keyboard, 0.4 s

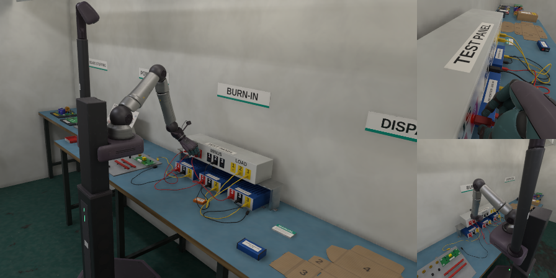R -34 711 1958, 41 86 32, 61 0 -79, 3, tips 12 35 123, 16 62 126, 7 44 63, -10 43 56, -22 42 51. Base. Camera 887, 2 29 96, 100 -5 0

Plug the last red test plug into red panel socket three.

> a15 r21 s20 z13 thumb 2 -8 1 index 0 5 0 middle 0 -1 10 ring 0 -2 6 little 0 -2 5
